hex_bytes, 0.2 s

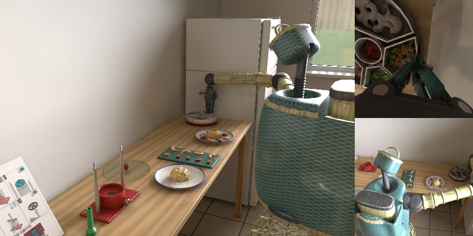R 234 660 2244, 0 100 0, 63 0 78, 5. Base. Camera 717, 0 30 95, 100 0 0

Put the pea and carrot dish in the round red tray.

8017FD823800800800FFF800800800
